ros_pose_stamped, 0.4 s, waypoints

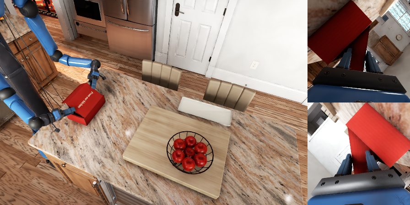R 529 -127 121, 39 88 -27, -59 1 -81, 42. L 531 107 121, 37 -89 -27, 59 0 81, 43. Base. Camera 1301 -685 1123, -22 63 -75, 93 37 4
right_pose: {position: {x: 0.5294, y: -0.1273, z: 0.1208}, orientation: {x: -0.702, y: 0.378, z: 0.045, w: 0.602}}
right_gripper: {position: 0.0421}
left_pose: {position: {x: 0.5307, y: 0.1072, z: 0.1207}, orientation: {x: 0.707, y: 0.372, z: -0.051, w: 0.600}}
left_gripper: {position: 0.0425}
base: {forward: 0.0000, left: 0.0000, turn_left: 0.000}

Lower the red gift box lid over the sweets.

right_pose: {position: {x: 0.5284, y: -0.1406, z: 0.1253}, orientation: {x: -0.729, y: 0.369, z: 0.056, w: 0.574}}
right_gripper: {position: 0.0451}
left_pose: {position: {x: 0.5327, y: 0.1073, z: 0.1221}, orientation: {x: 0.746, y: 0.350, z: -0.057, w: 0.563}}
left_gripper: {position: 0.0422}
base: {forward: -0.0001, left: 0.0000, turn_left: 0.000}
